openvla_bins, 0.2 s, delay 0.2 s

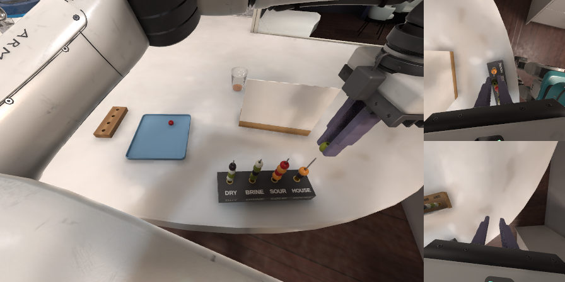R 552 -52 388, 0 63 77, 83 43 -35, 30. L 243 9 324, 0 64 77, -2 77 -64, 17. Base. Head 20 51. Camera 444, 0 -63 -77

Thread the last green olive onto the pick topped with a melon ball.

128 128 128 128 128 128 60 129 135 137 128 128 128 25 128 128 128 128 128
